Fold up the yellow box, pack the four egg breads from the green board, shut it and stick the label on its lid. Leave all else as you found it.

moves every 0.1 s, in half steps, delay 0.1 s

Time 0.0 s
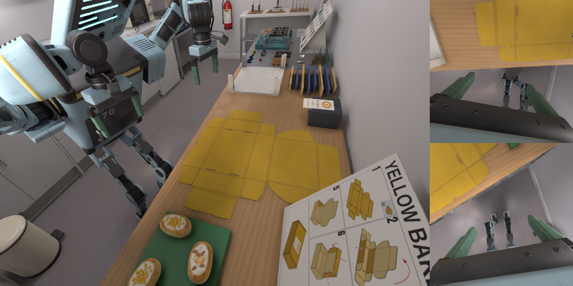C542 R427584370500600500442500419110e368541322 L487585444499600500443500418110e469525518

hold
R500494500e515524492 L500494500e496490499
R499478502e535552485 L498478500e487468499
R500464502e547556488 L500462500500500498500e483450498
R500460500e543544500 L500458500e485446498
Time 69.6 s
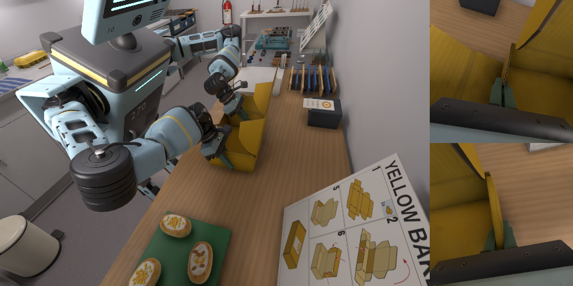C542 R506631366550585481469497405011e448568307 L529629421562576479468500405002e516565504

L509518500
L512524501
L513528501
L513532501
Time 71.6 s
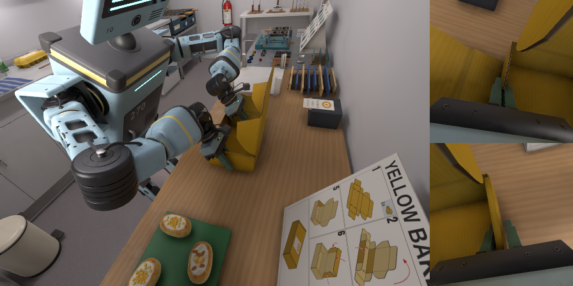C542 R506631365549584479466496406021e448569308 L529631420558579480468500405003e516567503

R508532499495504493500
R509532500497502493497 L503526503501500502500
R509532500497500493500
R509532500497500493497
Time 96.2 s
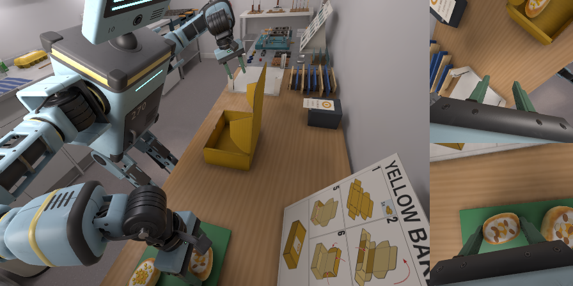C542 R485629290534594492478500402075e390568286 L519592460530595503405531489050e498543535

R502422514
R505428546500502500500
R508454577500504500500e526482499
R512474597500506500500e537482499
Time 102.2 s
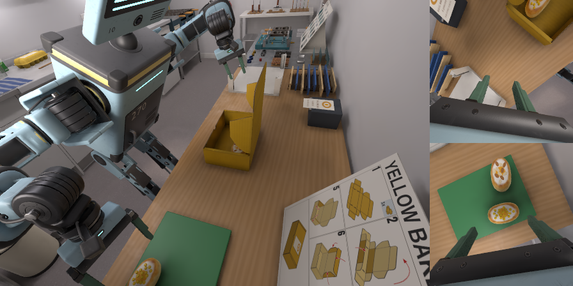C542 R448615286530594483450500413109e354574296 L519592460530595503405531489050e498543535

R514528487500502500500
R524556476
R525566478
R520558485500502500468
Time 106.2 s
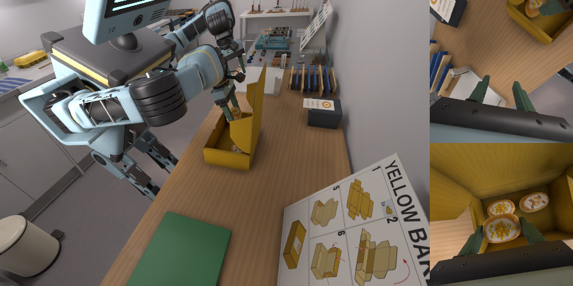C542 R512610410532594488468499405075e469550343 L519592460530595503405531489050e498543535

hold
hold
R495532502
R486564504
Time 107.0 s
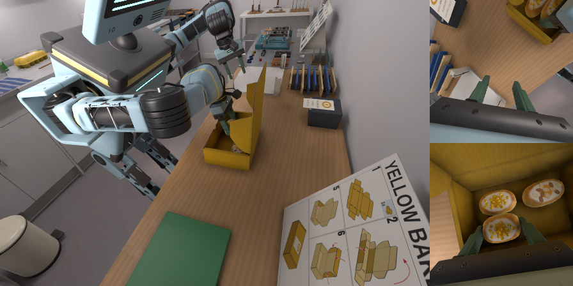C542 R509625411533594488468500405075e471559343 L519592460530595503405531489050e498543535

R498528501
hold
hold
R502490499
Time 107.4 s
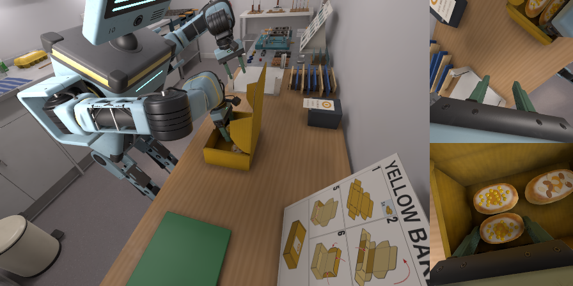C542 R508632411533594488468500405090e471562344 L519592460531595503405531489050e498543535

R503448497
R502406490500500500518
R500394476e479442472
R499408459e473446464
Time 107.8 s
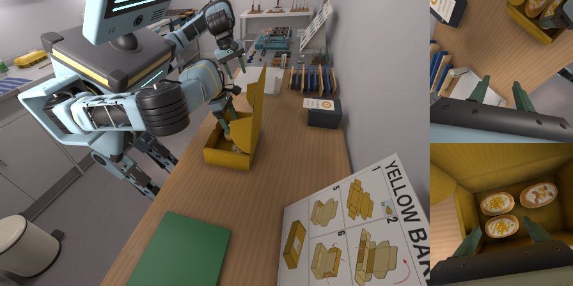C542 R509618409533594489468500405090e470556342 L519592460530595503405531489050e498543535

R487444431e463468435
R471478405e451488414
R463492392
R459502387
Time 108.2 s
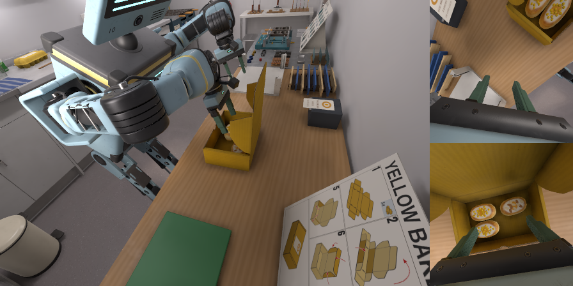C542 R506607396533594489468500405104e462548329 L519592460531595503405531489050e498543535

R460502389
R462504388501500502500e414514413
R462506390501492502500e403514418
R465506391500484500500e393516425
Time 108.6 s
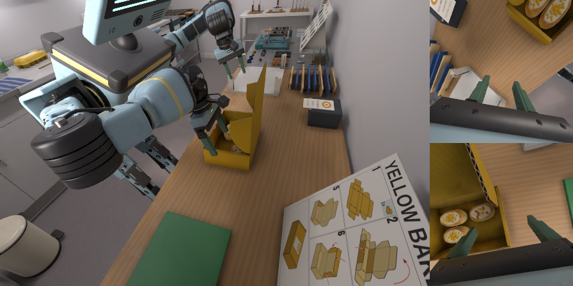C542 R497608368533594489469500405108e445551307 L519592460530595503405531489050e498544535

R468506394498474501500
R471506395499466503500
R472508397499464503500
R472508397500462500500
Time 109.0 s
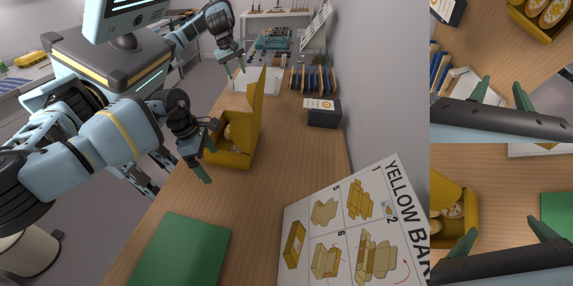C542 R490609344534594497490500401108e420557292 L519592460530595503405531489050e498543535

R472508397500462500500
R472508397498462501500
R472508397498462501500
R472508397498462501500
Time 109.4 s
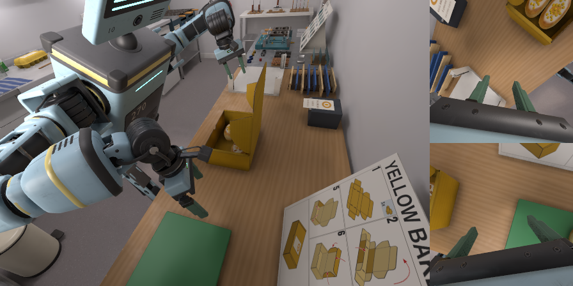C542 R484611321534594506519500402108e397563287 L519592460530595503405531489050e498543535

R472508397500462500500
R470508397500462500500
R470508397498462501500
R470508397498462501500
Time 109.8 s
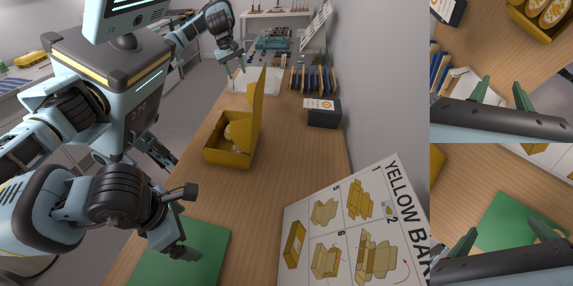C542 R478612298531594516546500411108e384567287 L519592460530595503405531489050e498543535

R472508397498462501500e500496500
R471510395498462501500e512494497
R471508395500462500500e524496496
R471508404500466500500e533500496
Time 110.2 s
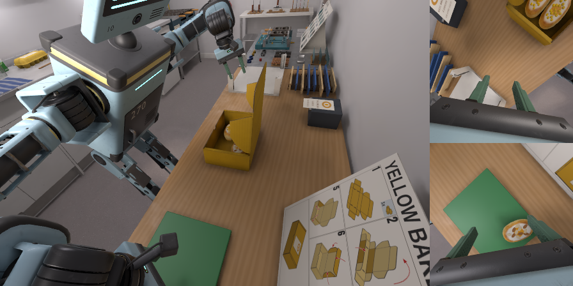C542 R473614278526594523566500425108e384567287 L519592460531595503405531489050e498543535

R483502442498478501500e523498498
R501502497500500500500 L500500496
hold
hold
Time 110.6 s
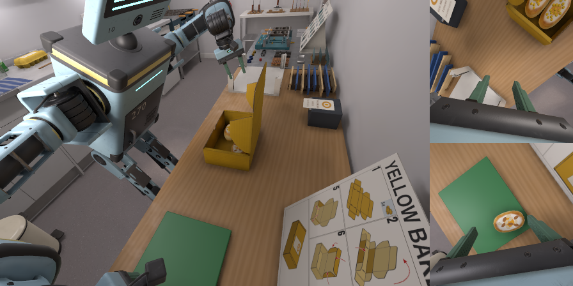C542 R470614269523594526575500434108e387567287 L519592460531595503405531489050e498543535

R499502498500498500500
hold
hold
R504504494492500508500
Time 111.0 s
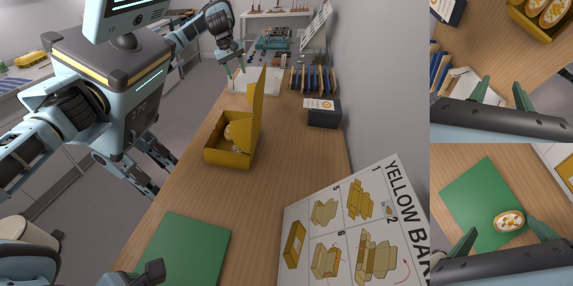C542 R470614269523594526575500434108e387567287 L519592460530595503405531489050e498543535

R509508490481498517500
R514506492475496522500
R514504492473496523500
R510520493479498518500 L501500502
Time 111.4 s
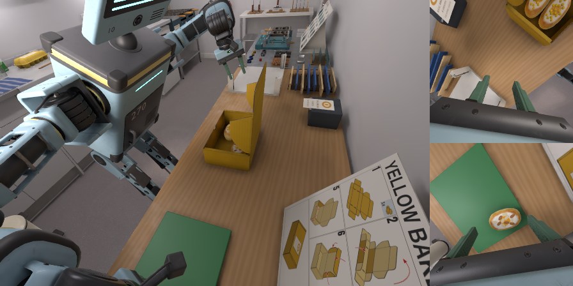C542 R472616267511599513577500436108e392566286 L519592459530595503405531489050e498543535

R507542497487500510500
R504560500493500505500
R503564501496500502468
R501544502
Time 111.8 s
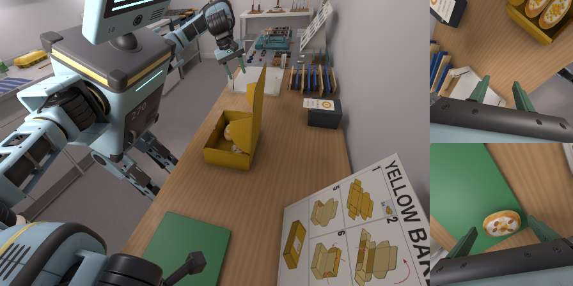C542 R473626266503600504577500436106e397567286 L519592460530595503405531489050e498543535

R501516502500498500500
R500502500
R500498500
R500464509
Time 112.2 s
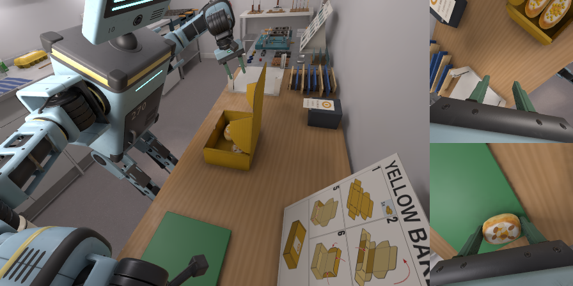C542 R474629267503600504577500437076e398568286 L519592460530595503405531489050e498543535

R501422522500502500500e493476499
R505424546500514500500e491474500
R509454570500528500500
R511480585500536500500
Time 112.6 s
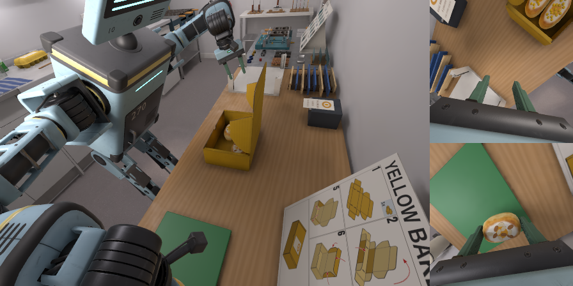C542 R474618272504600504574500433076e396565286 L519592460530595503405531489050e498543535

R515488588500538500500
R514490592502538499500
R515490594502538499500
R514492592500538500500e522490501
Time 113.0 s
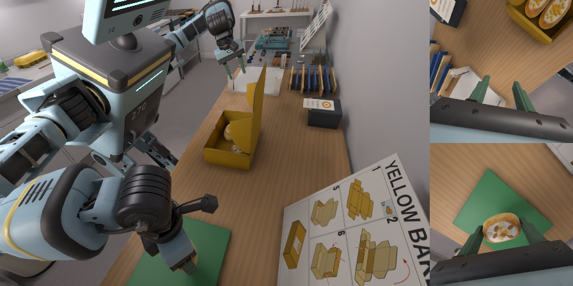C542 R477614294505600502550500413076e396564287 L519592460530595503405531489050e498543535

R514492592500538500500e529486502
R514492592502538499500e535484504 Le498498501
R514492592502538499500
R514490592502538499500
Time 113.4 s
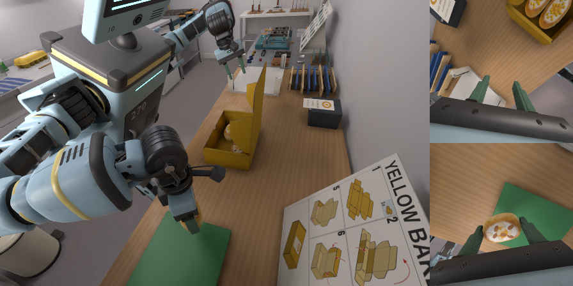C542 R479612312505600501527500404076e402561287 L519592460530595503405531489050e498543535

R514490592502538499500
R513494590501538502500
R513492590501538502500e563480520
R515492594502538499500e566474526
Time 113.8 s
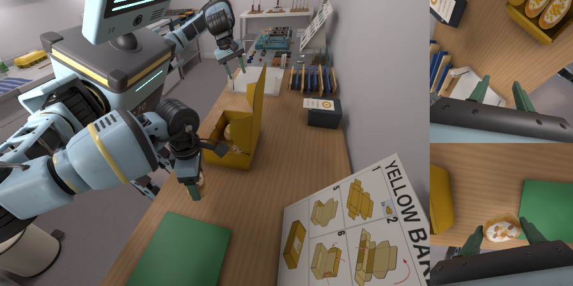C542 R482610334505600500495500400076e414559290 L519592460531595503405531489050e498543535

R518492595502536499500e568474529
R523494597500530500500
R529496601500520500500
R533496606502510499500
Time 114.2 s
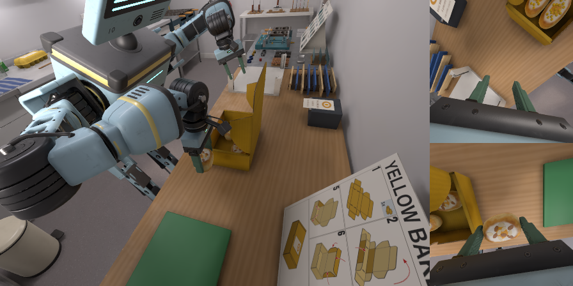C542 R486609356505600498470500404076e430553297 L519592460530595503405531489050e498543535

R539500608e590486570
R542500610e588482581
R542500610499500498500e580488583
R529500575e552496558
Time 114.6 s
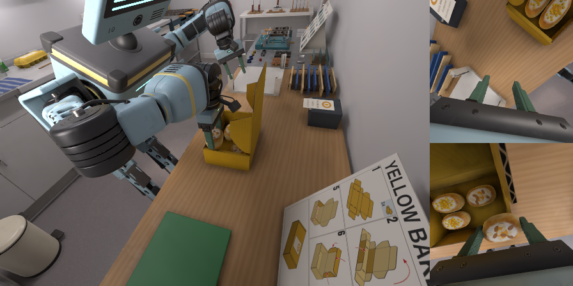C542 R493609377504600499468500405076e449550312 L519592460531595503405531489050e498543535

R512500527e519500522
R502500499502500499500
R498500496
hold
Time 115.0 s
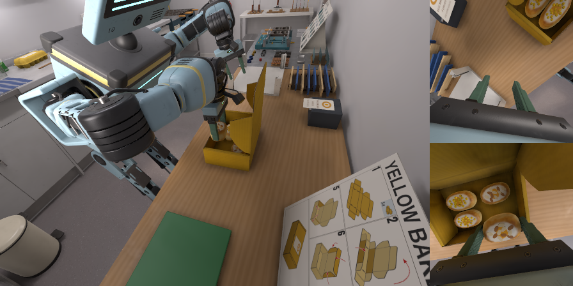C542 R497609386505600498468500405076e456550320 L519592460530595503405531489050e498543535

hold
hold
R502498499
hold
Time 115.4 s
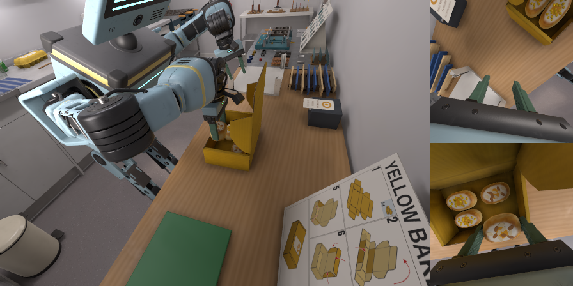C542 R497609386505600499468500405076e456550320 L519592460530595503405531489050e498543535

hold
R505532502
R512566503
R512578501
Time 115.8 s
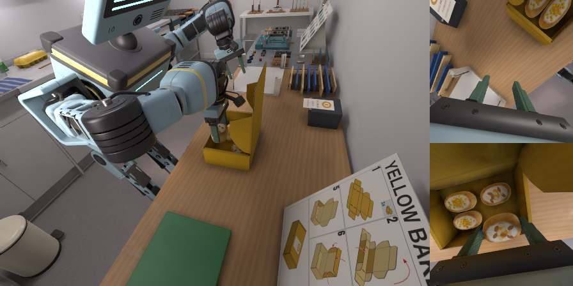C542 R498611387505600498468500405076e457551320 L519592460531595503405531489050e498543535

R508572499e511534506
R504562498e505526502
R500548500500500500514e505522502 Le502502499
R501528502
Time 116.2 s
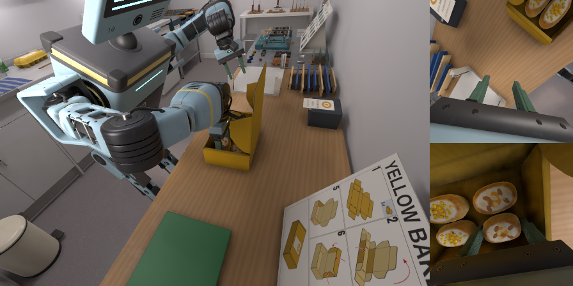C542 R500628387505600499467500405076e459559321 L519591460531595503406531489050e498543535

hold
hold
R497492499
R501448502498500496500
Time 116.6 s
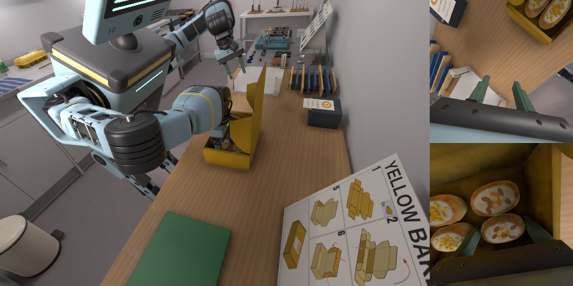C542 R499631387505600499467500405090e460561321 L519592460531595503405531489050e498543535

R502402505499500492500
R503384512496496486500e487430506
R506390515495488483500
R510402513495464485500
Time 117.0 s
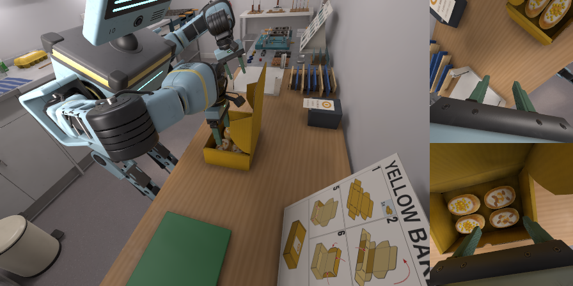C542 R500611388513599496470500405090e458551321 L519592460530595503405531489050e498544535

R512416508497440488500
R514426502496430491500
R514426502496428491500e484480489
R513428505498428490500e484482489
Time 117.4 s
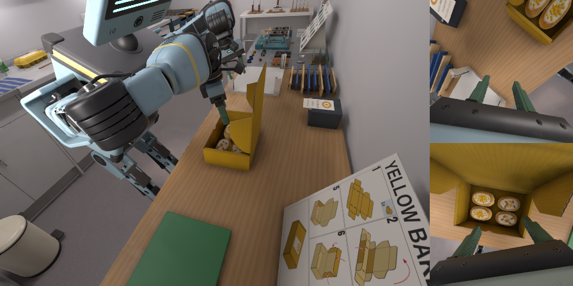C542 R503592390522597502514499401090e455544321 L519592460530595503405531489050e498544535

R511428506498428490500
R511428504496428491500
R511426504495428489500
R511428506497428488500
